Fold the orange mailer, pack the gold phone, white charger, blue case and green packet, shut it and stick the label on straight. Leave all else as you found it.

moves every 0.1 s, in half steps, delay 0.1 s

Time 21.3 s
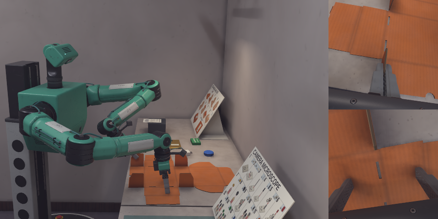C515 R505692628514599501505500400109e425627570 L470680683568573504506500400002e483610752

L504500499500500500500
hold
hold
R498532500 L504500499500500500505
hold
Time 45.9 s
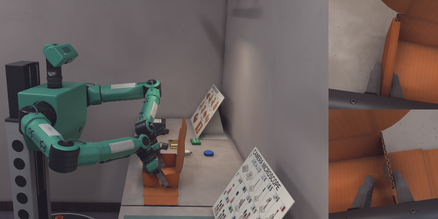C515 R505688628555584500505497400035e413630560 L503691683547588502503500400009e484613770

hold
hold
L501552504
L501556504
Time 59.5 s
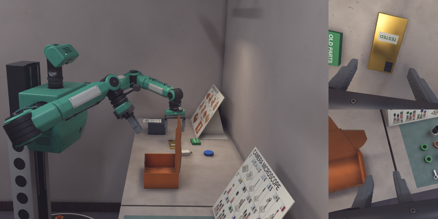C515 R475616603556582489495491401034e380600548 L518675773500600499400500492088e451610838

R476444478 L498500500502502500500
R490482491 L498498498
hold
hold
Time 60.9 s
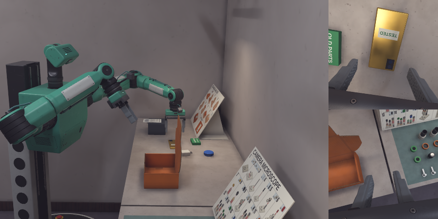C515 R472609600556582487493490401034e378599548 L517679770500600500400500492088e454612835

L499556468e526514475
L497550480e517510483
Re500496502 L497540494
L498522500
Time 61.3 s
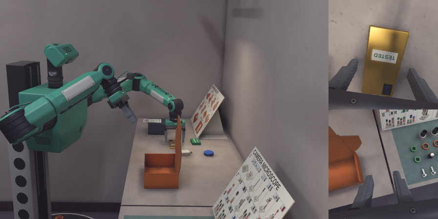C515 R472610600556582487493490401034e378599548 L517691764500600500400500493088e457614832

L498506500
hold
L498502500500500500474
hold
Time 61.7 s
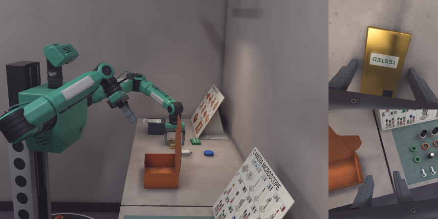C515 R472609600556582487493490401034e377598548 L517693764500600500400500493087e458615832

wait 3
L500500500500500500494
hold
hold
L498472498
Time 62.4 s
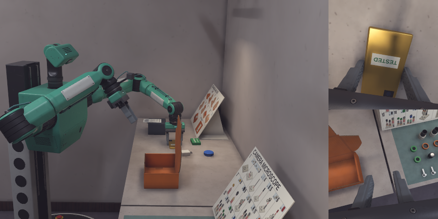C515 R472609600556582487493490401034e378598548 L517693764500600500400500493066e458615832

L493442493
L471432474
L450440453
L437450437500502500500e510474484
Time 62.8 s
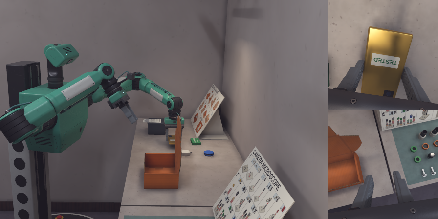C515 R472609600556582487493490401034e377598548 L513682760500600500400500493066e457611832

L430458428
L429464424
L431466424
L434468420e531472452
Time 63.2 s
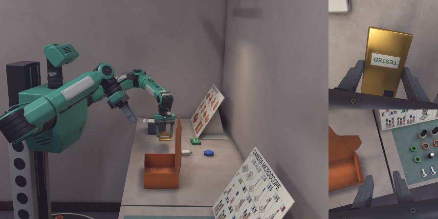C515 R472609600556582487493490401034e377598548 L499674744500600500400500494066e461606827

L437470415500502500500
L445474410
L452482406
L460488403e543480414
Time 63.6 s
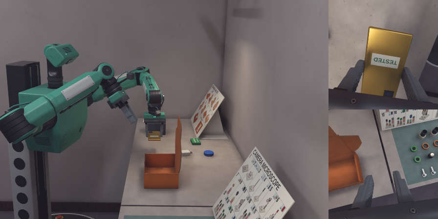C515 R472609600556582487493490401034e378598548 L486668725501600501400501495066e469600813

L467490398498502502500e541480404
L475494397e538488399
L483498395e534494395
L493498396e527496394
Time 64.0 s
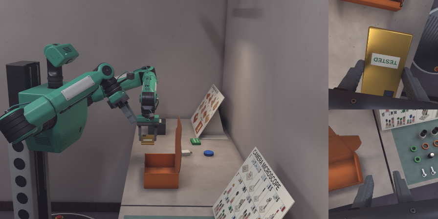C515 R472609600556582487493490401034e377598548 L480667702500600500400500495066e477597791

L503498396e521500393
L516498398500502498500e516504398
L526498400e512510399
L537496405e507514406
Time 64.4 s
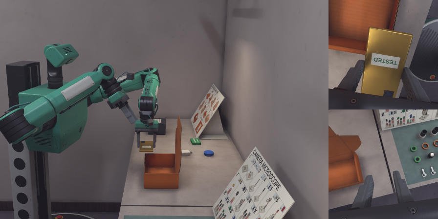C515 R472609600556582487493490401034e377598548 L482667679500600501400500496066e481597768

L546498409e501516409
L552498410498502500500e497520407
L549498417e492518414
L530496450
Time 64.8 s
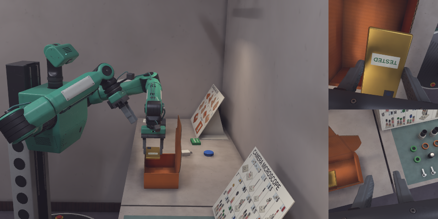C515 R472609600556582487493490401034e378598548 L492667658499600501400499497066e480601747

hold
hold
hold
L500498502
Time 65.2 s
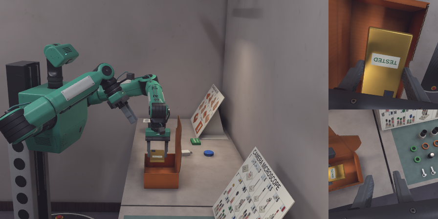C515 R472609600556582487493490401034e378598548 L495667654500600500400500497066e480601745

hold
L500514502
L502542502
L502562502500498500500
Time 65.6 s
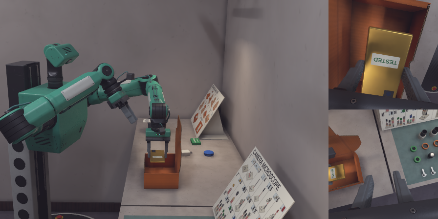C515 R472609600556582487493490401034e377598548 L495669654500600500400500497066e480603745

L500568500
L498566500e503534493
L496562503e503532491
L498548502e501528496
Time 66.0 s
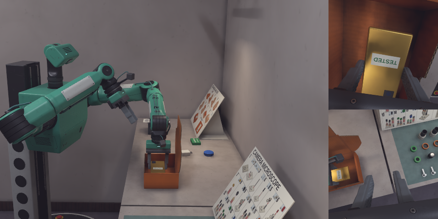C515 R472609600556582487493490401034e377598548 L496685654500600501400500496066e481611743

L498536502e501524494
L498520502500500498510
L498506502
hold
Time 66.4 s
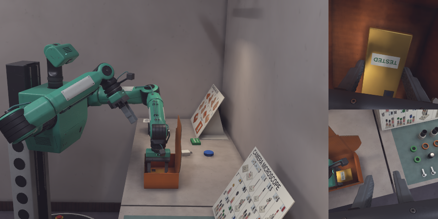C515 R472609600556582487493490401034e377598548 L495692654501600500400501496075e481614743

hold
hold
hold
L500464502
L500426502
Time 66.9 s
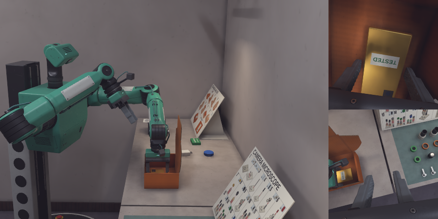C515 R472610600556582487493490401034e377598548 L496689654500600501400500496076e481613743

L498410502e495456507
L495414507500498500490e493452507
L484422525500486500500
L469432548500472502500
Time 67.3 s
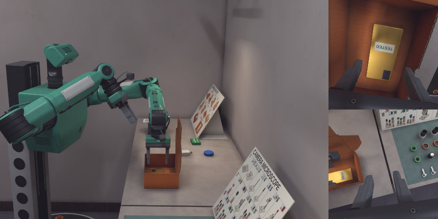C515 R472609599556582487493490401034e378598548 L494671656501600500400501492066e480602747

L458444568500458502500
L452452581500450500500e494452578
L458460590500446500500
L469466594500442502500
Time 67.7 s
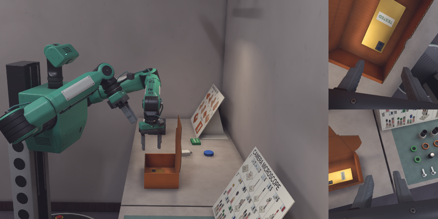C515 R472609600556582487493490401034e378598548 L485660672501600500409501458066e479592764

L490476601500440502500
L511484604500442502500e483482594
L531494600500444502500e482490588
L544502594500446500500e483500580
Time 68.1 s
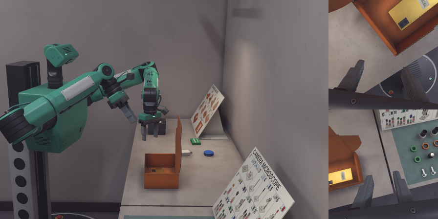C515 R472609600556582487493490401034e377598548 L487657693500600500436500423066e476588785

L557512586502446500500e485510569
L567518578500444500500e488514553
L574522567500446502500
L578526558500446500500
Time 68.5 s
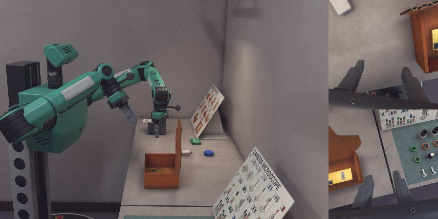C515 R472609600556582487493490401034e377598548 L501661710500600500472500404066e473591798

L581530552500448500500
L583532549500450500500
L585532547502450500500e508520497
L578530544502452498500e507514493
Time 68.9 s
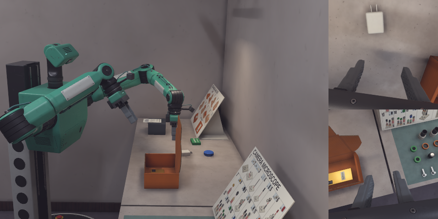C515 R472609600556582487493490401034e377598548 L520668722499600500511500401066e474596800

L547518525500470498500
hold
L500496500
L498496500
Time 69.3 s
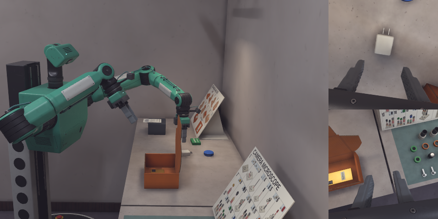C515 R472609600556582487493490401034e377598548 L526670725500600500525500403066e474597800

L500502502
L509526505
L520550509
L520558509500498500500
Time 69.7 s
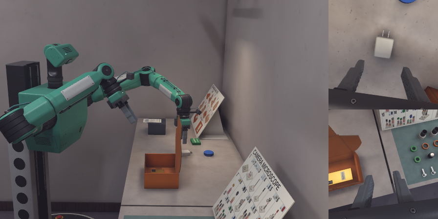C515 R472609600556582487493490401034e377598548 L528676726500600500524500403066e475600799

L515556508
L509548505e508520489
L503540504
L500534500
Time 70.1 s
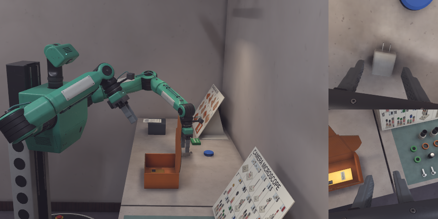C515 R472609600556582487493490401034e377598548 L531687727500600500525500403066e477605798

L498534500
L498520500
hold
hold
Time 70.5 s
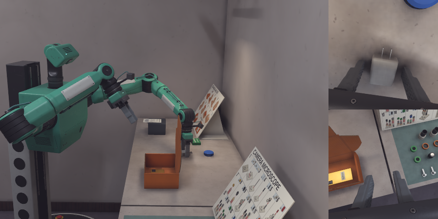C515 R472609600556582487493490401034e377598548 L531692726500600500525500403066e477608797

L498498502500500500469
hold
hold
hold
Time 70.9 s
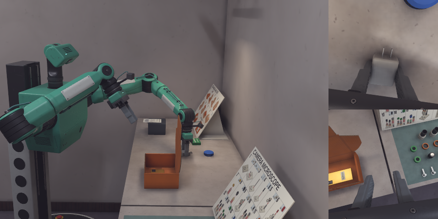C515 R472609600556582487493490401034e377598548 L531692727500600500525500403039e477608797

hold
L498498500500500500495
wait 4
L498498502
hold
hold
L498498502
hold
hold
L498468500
L494440499
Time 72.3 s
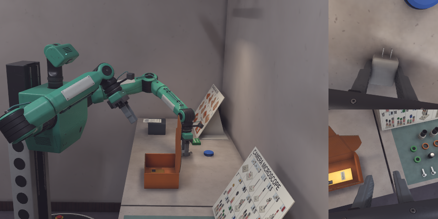C515 R472609600556582487493490401034e377598548 L531692727500600501525501403039e477607798

L472426488500502500500e490460504
L450430480500504500500
L434432470500504500500
L423436466500504500500
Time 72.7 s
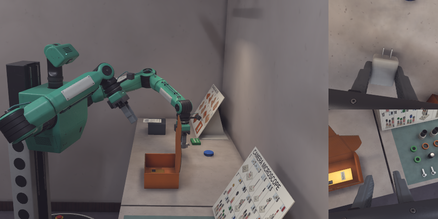C515 R472609600556582487493490401034e377598548 L524676723500600500524500403039e474598800

L419438465500506500500
L421440462500506502500e490462491
L422444458500506502500e493462483
L421450450500506500500e497466472
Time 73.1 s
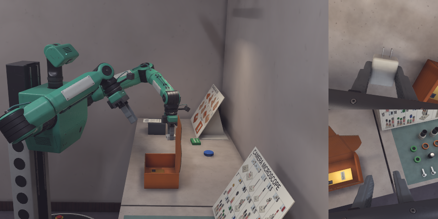C515 R472609600556582487493490401034e377598548 L507663715500600500520500402039e472589799

L424458442500508500500e502470461
L429466435500508502500e506474448
L436478421498506502500e511480433
L447492413498508500500e515488420
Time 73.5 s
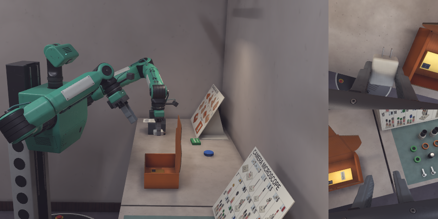C515 R472609600556582487493490401034e377598548 L491655701500600501514501401039e473583788

L466508406498508500500e518500410
L488520405500508500500e519514404
L511530409500508500500e519526406
L531538416498506500500e516534412
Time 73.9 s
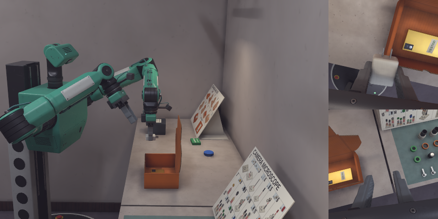C515 R472609600556582487493490401034e378598548 L486658680500600501508501400039e477585767

L544542422498506500500
L548540431498506498500
L530524459
L510508488
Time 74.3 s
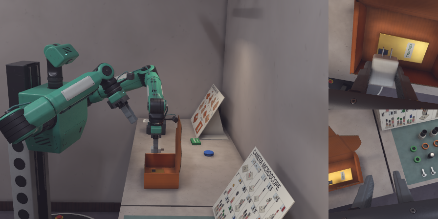C515 R472610599556582487493490401034e378598548 L495667663499600501504501400039e479592752

hold
hold
hold
L500498502
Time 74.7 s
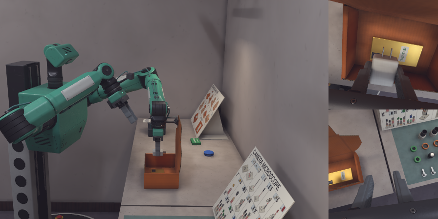C515 R472609600556582487493490401034e378598548 L495667663500600500504500400039e479593753

L500498502
L501498504
L501498504
hold
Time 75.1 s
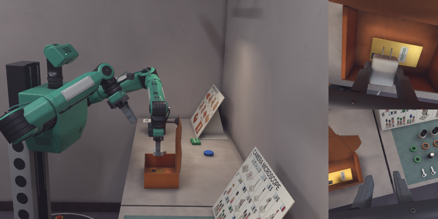C515 R472609600556582487493490401034e378598548 L495667663500600500504500400039e479593753

hold
hold
L501532504500502500500
L503568504e510538488
L503584504e510542486
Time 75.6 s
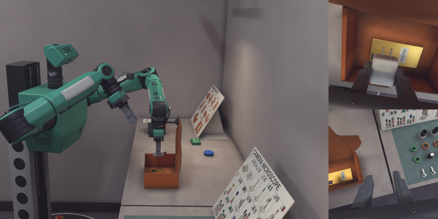C515 R472609600556582487493490401034e378598548 L496672663500600500503500400039e480597752

L500576502e508540489
L496558501e507534491
L498538502500500500510
L498516502
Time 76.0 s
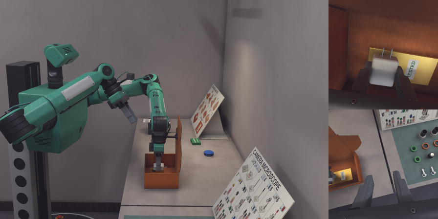C515 R472609600556582487493490401034e377598548 L496687663500600500503500400039e481603750

L498504502
hold
hold
hold
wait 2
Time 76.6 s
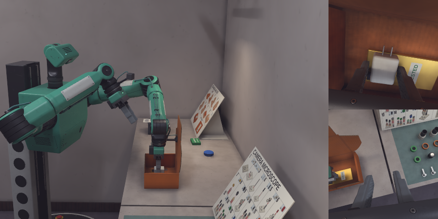C515 R472609600556582487493490401034e377598548 L496689663500600501503501400049e481604750

hold
L496498503
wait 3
L500458502
L498420502500500500528
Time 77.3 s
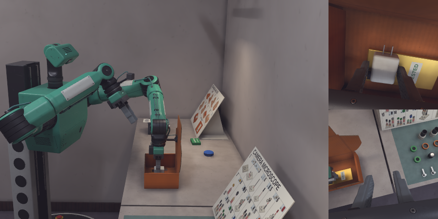C515 R472609600556582487493490401034e377598548 L496688664500600501503501400049e481602751

L495404509500502500500e490452514
L493410519500508500500e490452524
L490422552500522500500e493460554
L487438583500538500500e493470584
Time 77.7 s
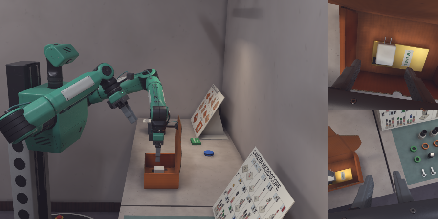C515 R472609599556582487493490401034e377598548 L495668666500600500498500400077e479592758

L498450600500546500500e494482598
L513458603500550500500e494496598
L537470599500552500500e492508590
L556484594500552500500e493518580
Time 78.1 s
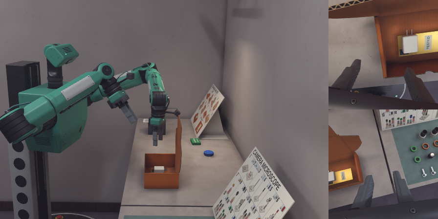C515 R472609600556582487493490401034e377598548 L496658687500600500464500407077e477589780

L571494588502552500500e496524561
L578500580502550500500e498526547
L585506573500548500500e500528535
L588510569500548498500e502528524
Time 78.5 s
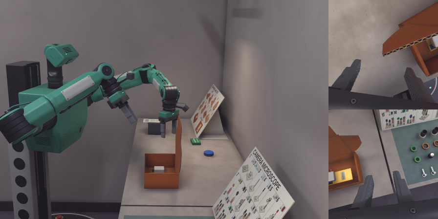C515 R472609600556582487493490401034e377598548 L512657706500600500432500427077e476595792

L591516562500546498500e506530511
L594520554500544498500e510530496
L595524549502542498500
L597526545502540498500
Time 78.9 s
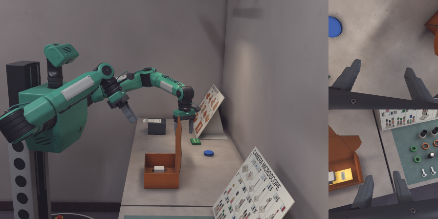C515 R472609600556582487493490401034e377598548 L533661719499600500411499454077e478601793

L596528543500540498500
L596530541500540498500
L598530541500540498500e517534441
L591526536499536496500
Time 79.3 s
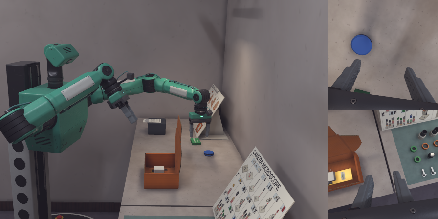C515 R472609600556582487493490401034e377598548 L554668729499600500401499483077e481609784

L556516521501522496500
L517506507502508498500
hold
hold
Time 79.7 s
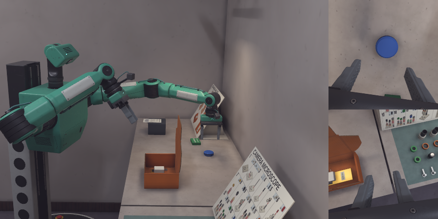C515 R472609600556582487493490401034e377598548 L564671733499600500400500497077e483612778

hold
hold
L498498498
L498498498
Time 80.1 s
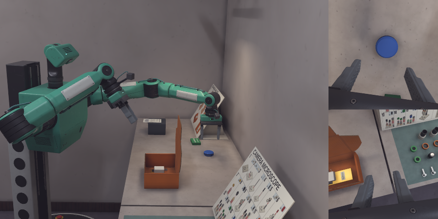C515 R472609600556582487493490401034e377598548 L564671733500600500400500497077e483612778

L498498498
hold
hold
hold
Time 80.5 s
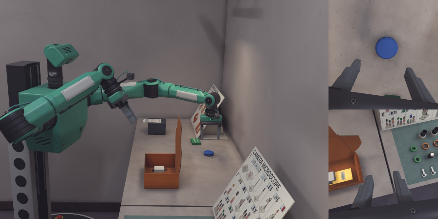C515 R472609600556582487493490401034e377598548 L564671732500600500400500497077e483612778

L495526493
L491552483
L491560481
L491552485
